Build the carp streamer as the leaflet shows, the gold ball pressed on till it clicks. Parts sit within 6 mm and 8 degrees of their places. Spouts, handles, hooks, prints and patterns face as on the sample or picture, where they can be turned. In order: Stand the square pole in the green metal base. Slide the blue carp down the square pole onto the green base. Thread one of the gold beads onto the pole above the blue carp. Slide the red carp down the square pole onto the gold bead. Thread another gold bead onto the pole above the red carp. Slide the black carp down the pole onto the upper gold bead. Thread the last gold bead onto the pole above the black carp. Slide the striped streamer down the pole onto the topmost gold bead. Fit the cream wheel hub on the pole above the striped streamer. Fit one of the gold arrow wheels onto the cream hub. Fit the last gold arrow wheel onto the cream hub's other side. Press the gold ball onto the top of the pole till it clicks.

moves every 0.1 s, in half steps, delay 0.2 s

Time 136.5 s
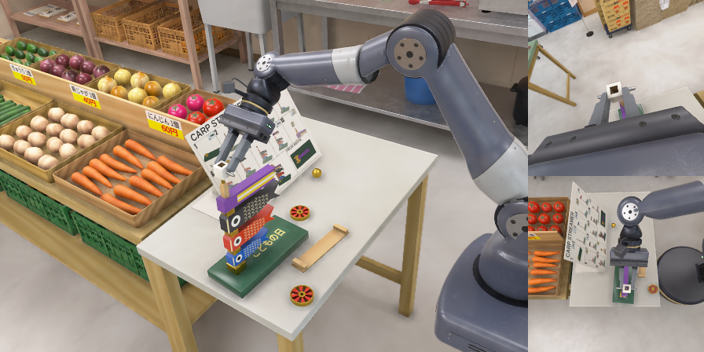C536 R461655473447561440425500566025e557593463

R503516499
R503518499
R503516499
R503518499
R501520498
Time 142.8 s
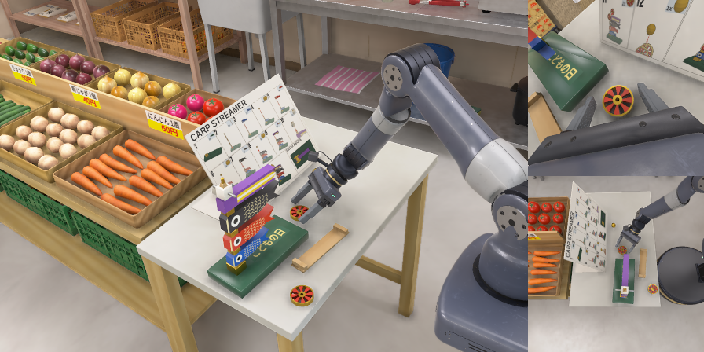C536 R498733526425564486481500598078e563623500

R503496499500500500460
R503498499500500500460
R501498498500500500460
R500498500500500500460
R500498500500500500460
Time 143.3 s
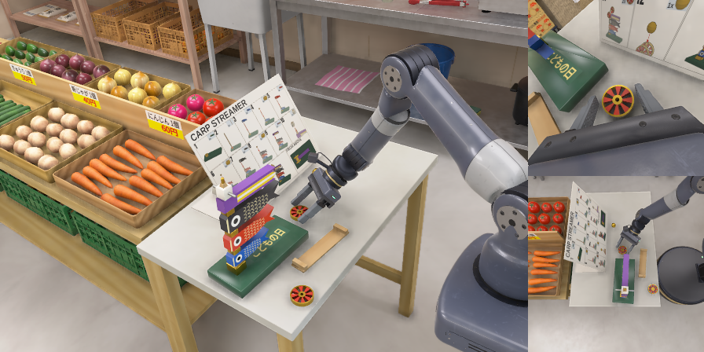C536 R497734526425564486481500598064e563624500

R501498498500500500490
R501496498502500501490
R503480499502500501490
R501462498
R496450498507494499500
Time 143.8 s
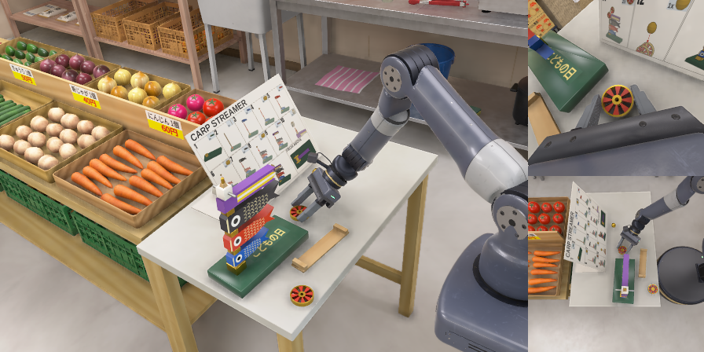C536 R497733526425564486481499598055e563623500

R493444496515488497500
R491444495523484494500
R490450493526480493500
R488456492528480494500
R488462492525482495500
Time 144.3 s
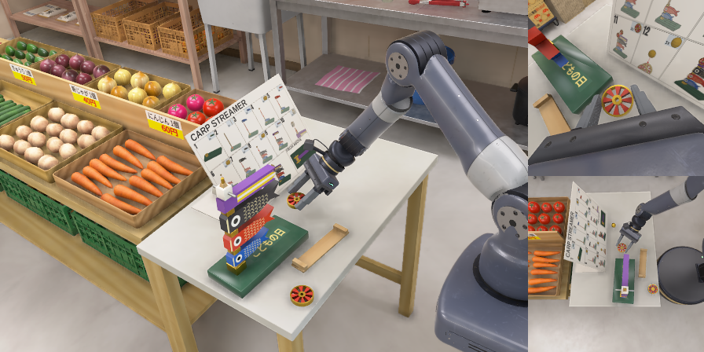C536 R496721526427568488474489596055e564613494

R493472496519486494500
R495480497513490496500
hold
hold
hold
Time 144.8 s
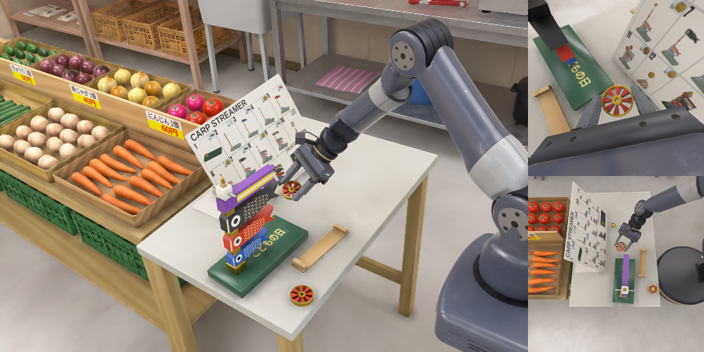C536 R493712524433574492459472587055e564605487

R503498499
hold
R503498499
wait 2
R501492498505496498500
R497484496511490497500
R492474494516486495500
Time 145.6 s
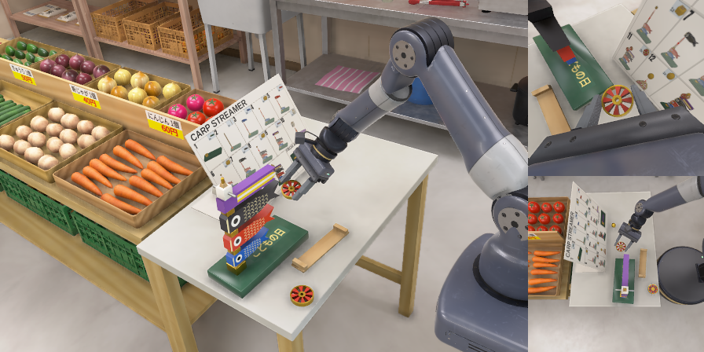C536 R493712524433574492458472586055e564605486

R489468495522482493500
R487462495526480493500
R487460495529480492500
R485460494527478491500
R485460494528478490500
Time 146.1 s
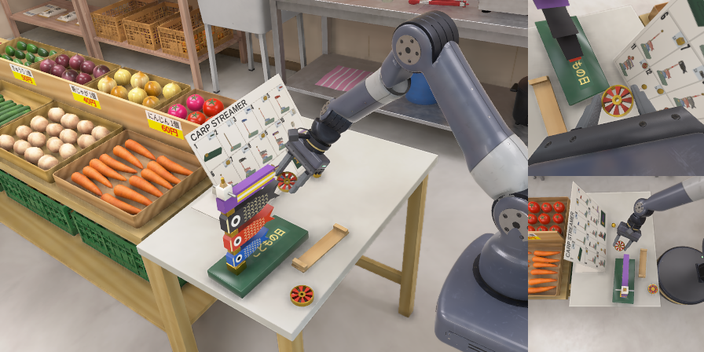C536 R490704523438579497444459572055e564599481

R485460494528478490500
R486462493528478490500
R484464492525478490500
R482464491526478489500
R484462492526478489500
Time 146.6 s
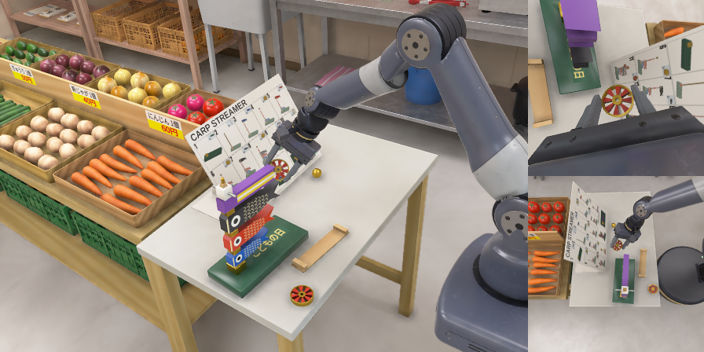C536 R486694521446584506427449546055e564593472

R483464489526478489500
R483466489524478488500
R482466486525480486500
R483466485525480486500
R481466484527478487500
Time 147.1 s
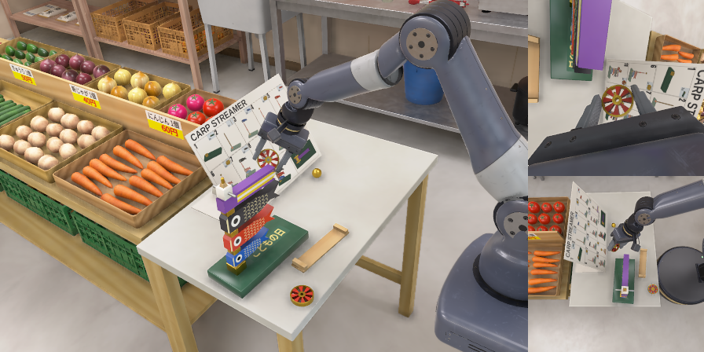C536 R481684518453587517415451517055e563590465

R480468483525478486500
R479470480525480486500
R481470477525480486500
R479470476525480486500
R476470472524478483500
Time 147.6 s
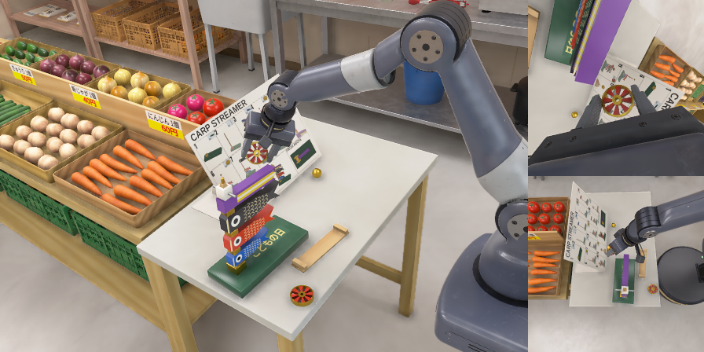C536 R475676513461587530408462488055e561587457

R475472469524478483500
R474472467525478486500
R473474466523480485500
R471474460523478485500
R470474458523478485500
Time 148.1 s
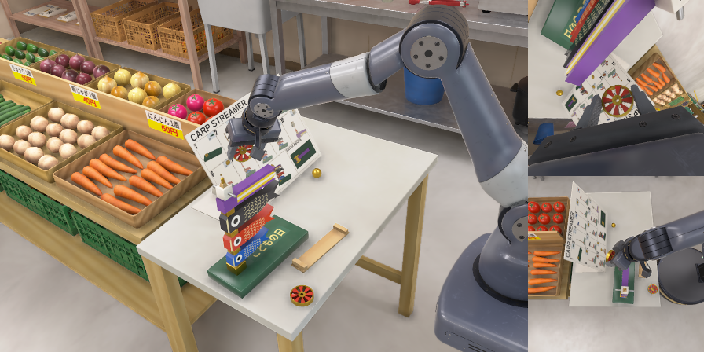C536 R468668505466583543409482462055e559587450

R467474454523476485500
R465476450521476486500
R463478445521476486500
R464480443521474486500
R465482441519474485500
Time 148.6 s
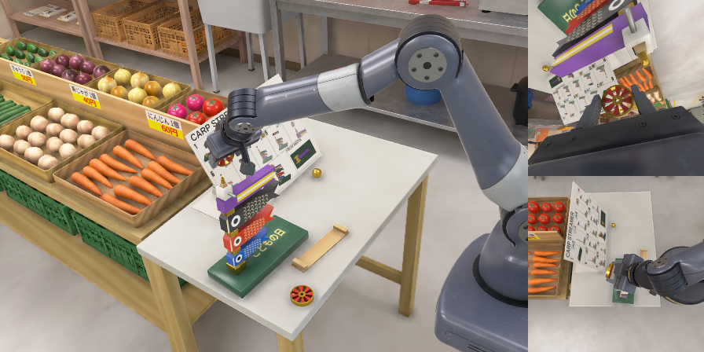C536 R458661492467578553419505442055e554588443

R466486444515478488500
R474490455510482489500
R484494469505488494500
R496496487504494497500
hold
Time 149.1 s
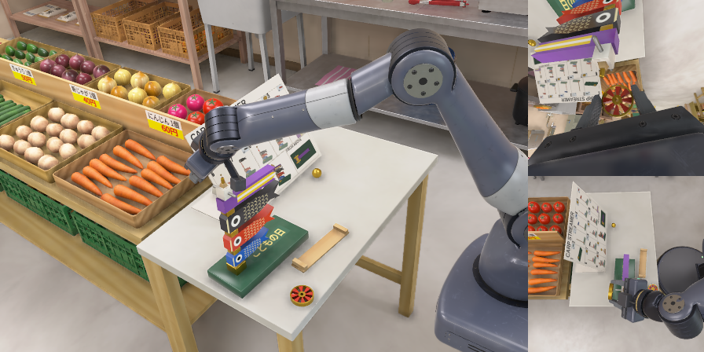C536 R449658478465574558434524429055e549590436

hold
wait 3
R503498504
hold
hold
hold
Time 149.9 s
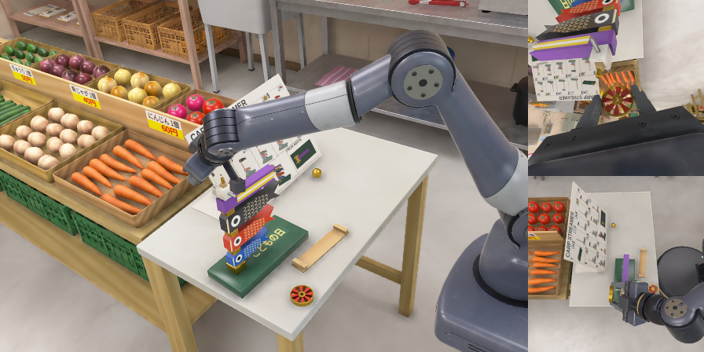C536 R449658477464573558435525428055e549590435

R506514505
R509530509
R509540514
R509540514
R510542512498498499500
R512540508
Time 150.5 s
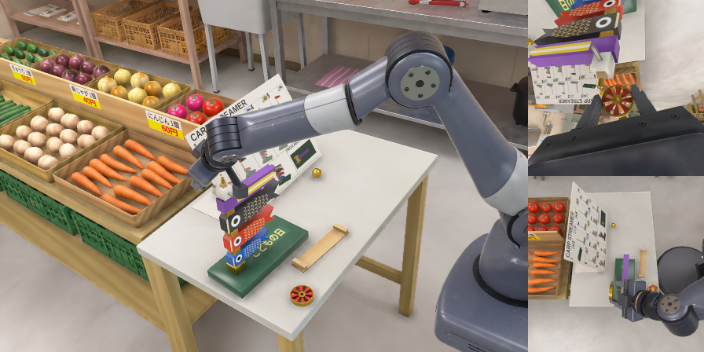C536 R450664479464573558435525428055e548591436

R512524504
R512508499
R511500497
R510498494
R510498494
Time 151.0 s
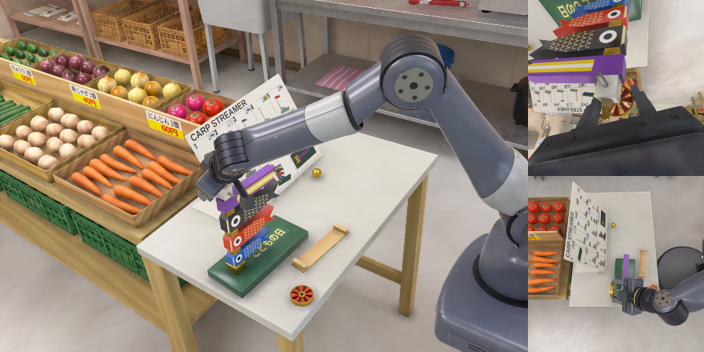C536 R452672480464574557436525427055e547592437

R510498494
R510498494
R510498494
R514498491
R514496489
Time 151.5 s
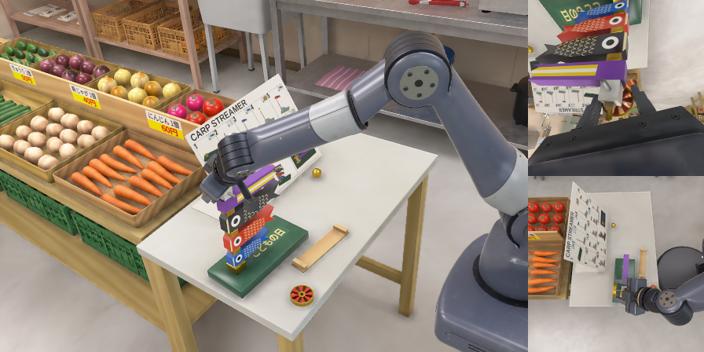C536 R454672479464574557436525427055e548591436

R514496489
R514498491
R510498494
hold
hold
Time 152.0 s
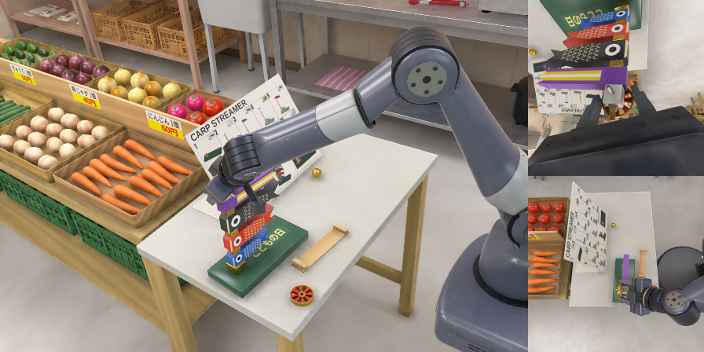C536 R457672476464574557436525427055e551589435

hold
R502498501502500501515
hold
hold
hold
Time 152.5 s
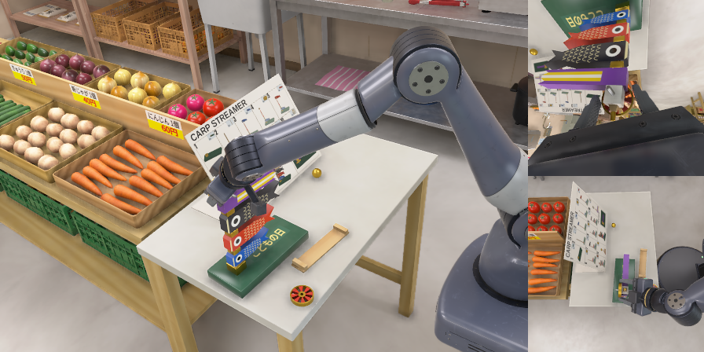C536 R457672476464573558436525428064e551589435

R507492495
R513478484
R517464475497500501508
R521460468495502502500
R520466470487504504500
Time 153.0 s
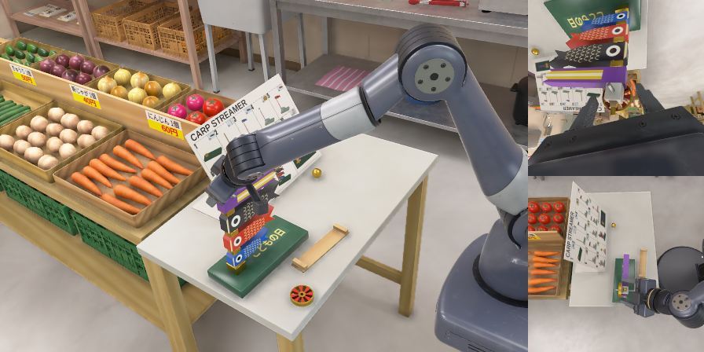C536 R459669473464573557436525428070e552588434

R517484480476508508500
R514496489470512510500
R512502490468514510500
R511504488465512511500
R513504489465512511500
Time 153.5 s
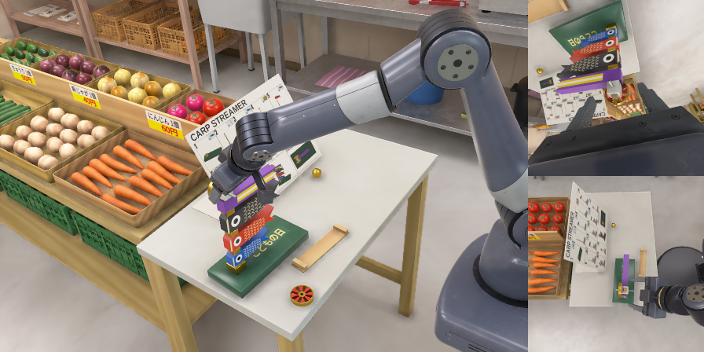C536 R463664467463581545430507429078e560583433

R512506490468514510500
R510506489467514512500
R513508489466514509500
R514510489466514509500
R514512491467516508500
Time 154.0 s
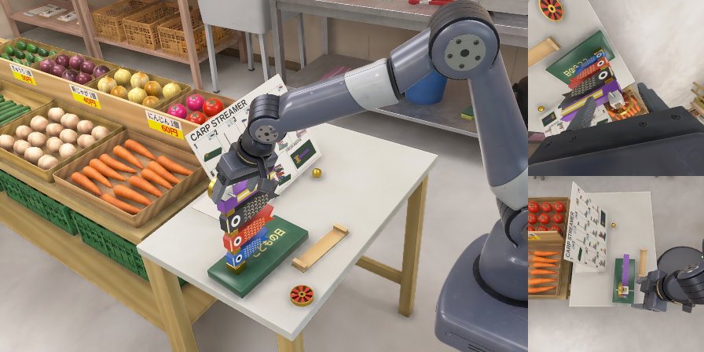C536 R465666464458588522422478441078e564581436

R514510491467516508500
R516514490467516508500
R519516489468518506500
R521518490468518506500
R521520490466518505500
